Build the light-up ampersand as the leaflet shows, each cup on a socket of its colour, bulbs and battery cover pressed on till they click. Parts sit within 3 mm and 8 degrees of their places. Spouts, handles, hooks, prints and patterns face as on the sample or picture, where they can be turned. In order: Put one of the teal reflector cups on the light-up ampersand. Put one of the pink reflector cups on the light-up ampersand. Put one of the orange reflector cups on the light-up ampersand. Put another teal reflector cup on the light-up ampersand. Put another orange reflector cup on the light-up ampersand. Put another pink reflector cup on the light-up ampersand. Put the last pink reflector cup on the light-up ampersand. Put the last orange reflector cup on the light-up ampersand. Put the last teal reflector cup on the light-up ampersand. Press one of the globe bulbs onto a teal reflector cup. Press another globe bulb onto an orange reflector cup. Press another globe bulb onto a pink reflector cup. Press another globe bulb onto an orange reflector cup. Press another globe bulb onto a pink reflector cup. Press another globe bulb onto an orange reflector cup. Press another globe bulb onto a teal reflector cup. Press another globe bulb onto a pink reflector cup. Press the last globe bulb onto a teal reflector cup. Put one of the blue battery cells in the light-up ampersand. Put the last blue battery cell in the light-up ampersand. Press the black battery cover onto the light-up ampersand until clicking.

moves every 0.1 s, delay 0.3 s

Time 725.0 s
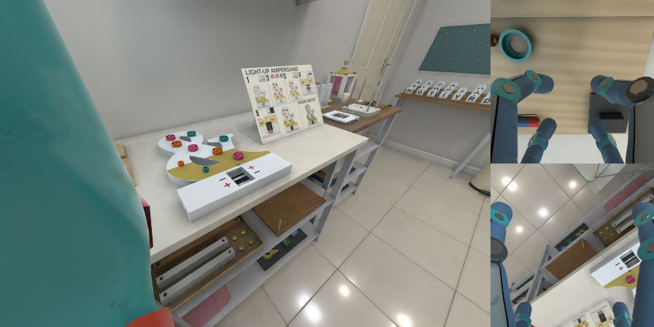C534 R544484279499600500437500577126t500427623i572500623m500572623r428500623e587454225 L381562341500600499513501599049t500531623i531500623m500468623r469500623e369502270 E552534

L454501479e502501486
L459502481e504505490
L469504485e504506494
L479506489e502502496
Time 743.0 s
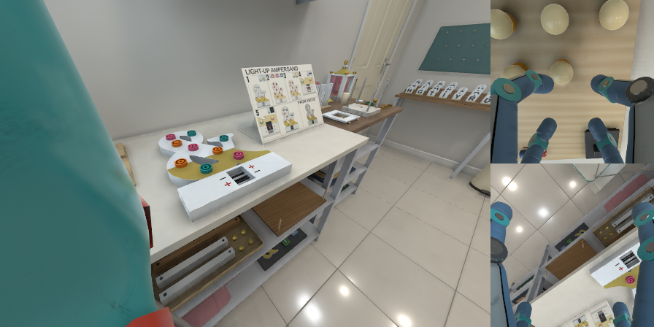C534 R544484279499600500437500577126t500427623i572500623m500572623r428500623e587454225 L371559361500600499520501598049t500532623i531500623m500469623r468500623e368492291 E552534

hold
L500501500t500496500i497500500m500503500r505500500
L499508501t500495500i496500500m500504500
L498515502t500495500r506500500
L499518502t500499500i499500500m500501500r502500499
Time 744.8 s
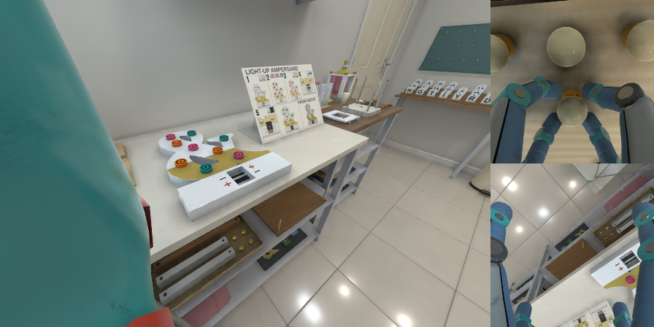C534 R544484279500600500437500577126t500427623i572500623m500572623r428500623e587454225 L367571362500600499519501598026t500519624i521500624m500479624r480500624e371497293 E552534

Lt500477486i469500479m500531479r531500479
Lt500475483i466500473m500534473r534500473
L499498500i468500475
L500491500m500532475
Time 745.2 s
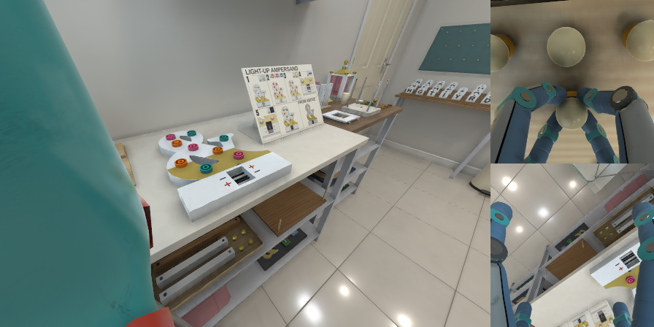C534 R544484279500600500437500577126t500427623i572500623m500572623r428500623e587454225 L367571362500600499519501598015t500514622i515500621m500485622r486500622e371497293 E552534

L501482499
L508472497e495490494
L517466495
L532470492e497497493
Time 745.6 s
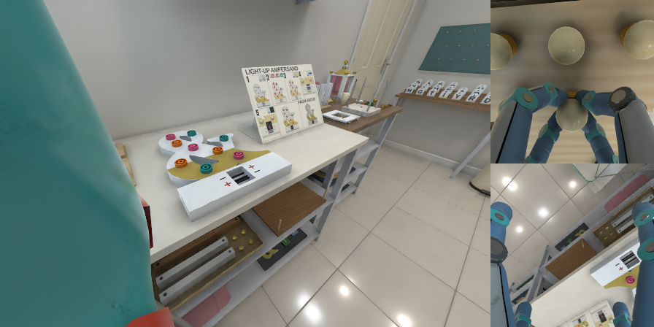C534 R544484279500600500437500577126t500427623i572500623m500572623r428500623e587454225 L367568362499600499519501598013t500513621i513500621m500486621r487500621e371496293 E552534

L545478490e500507493
L551487489e502510497
L554494488500500500500
L555498488
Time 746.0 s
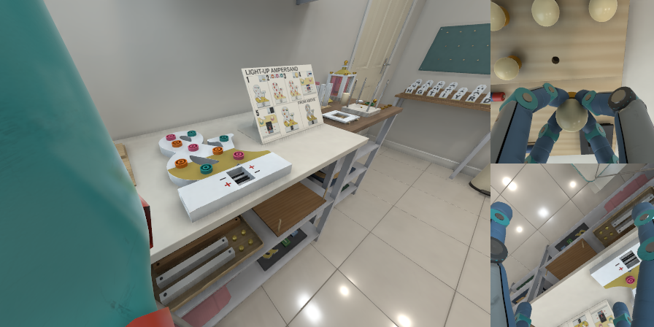C534 R544484279500600500437500577126t500427623i572500623m500572623r428500623e587454225 L378556360500600499519501598013t500513621i513500621m500486621r487500621e369493290 E552534

L555499488
L555499488
L555499488
L555499489e512505525
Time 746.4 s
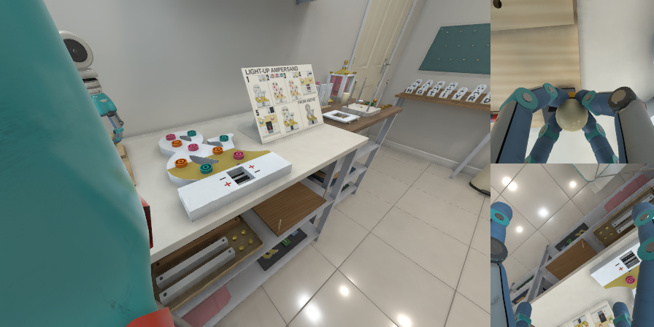C534 R544484279500600500437500577126t500427623i572500623m500572623r428500623e587454225 L401554356499600500520501598013t500513621i513500621m500486621r487500621e370496291 E552534

L554499488
L554499488
L554499489
L554499489500499499500
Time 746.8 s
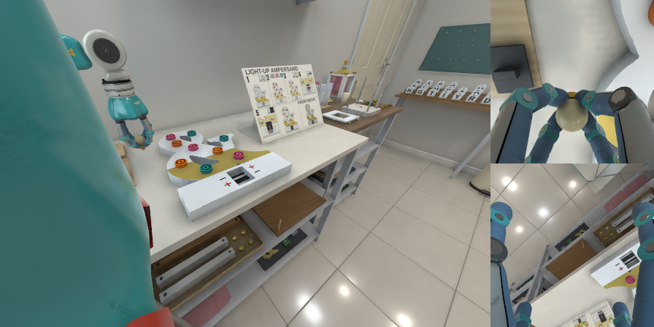C534 R544484279500600500437500577126t500427623i572500623m500572623r428500623e587454225 L426554351499600499520501598013t500513621i513500621m500486621r487500621e374499300 E552534

L554499489
L550500489
L544501491
L535504493
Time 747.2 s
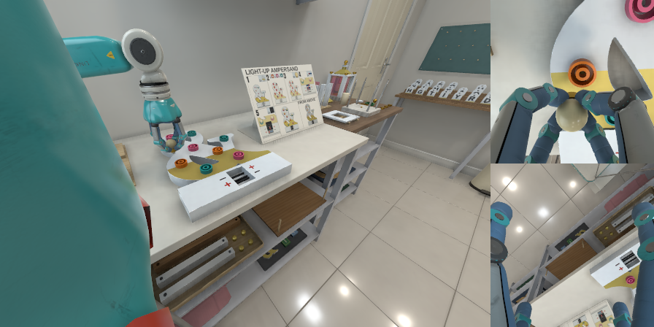C534 R544484279500600500437500577126t500427623i572500623m500572623r428500623e587454225 L450555347500600499519501598013t500513621i513500621m500486621r487500621e384503313 E552534

L523505495
L511503497
hold
L500499499
